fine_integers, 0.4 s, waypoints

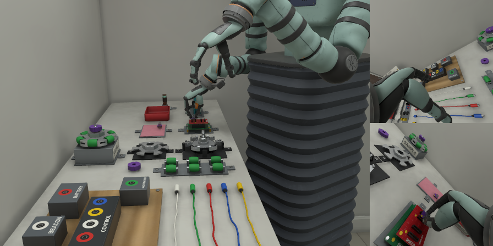R 305 -220 56, 0 0 -100, 84 -54 0, 1, tips 13 29 104, 13 48 105, 5 38 52. L 520 214 280, 0 0 -100, -100 0 0, 81, tips 13 10 103, 18 -89 104, 3 -90 105. Base. Camera 955 832 409, -48 -83 -29, -86 51 -3
30488,-22032,5601,-27558,-15076,-41,124,1295,2934,10352,1348,4817,10459,548,3819,5247,52013,21365,28044,22206,-22196,-37,8060,1269,1030,10332,1783,-8901,10427,347,-8950,10525,0,0,0

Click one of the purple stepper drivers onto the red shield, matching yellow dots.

30472,-22005,5506,-27550,-15083,-47,0,1379,3573,10160,1424,4335,10296,546,3820,5235,52015,21364,28042,22217,-22206,-49,8060,1268,1030,10332,1784,-8901,10427,347,-8950,10525,-7,3,4
